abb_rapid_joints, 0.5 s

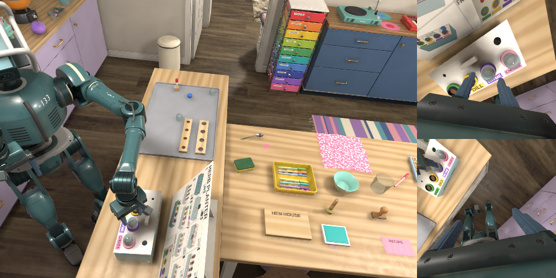R joints 140 39 -109 102 -50 97 -121, 383 -165 378, 0 0 -100, 0 -100 0, 110. L joints 92 9 -92 57 -86 89 42, 574 52 146, -1 -1 -100, -8 -100 1, 50. Torso joints 413. Base. Camera 1055 -180 1084, -42 55 -72, 74 66 7
T_ROB_R: MoveAbsJ [140.4,39.2,-109.4,102.3,-50.1,96.6,-121.2], vmax, fine, tool0;
T_ROB_R: g_MoveTo 110.0;
T_ROB_L: MoveAbsJ [91.8,9.4,-92.4,56.7,-86.5,89.4,42.4], vmax, fine, tool0;
T_ROB_L: g_MoveTo 49.6;
Set_torso [413.4];
Set_base [0.0,0.0,0.0];

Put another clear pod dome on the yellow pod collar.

T_ROB_L: MoveAbsJ [93.5,28.4,-92.0,81.5,-86.2,90.0,56.2], vmax, fine, tool0;
Set_base [-0.2,-0.1,0.0];
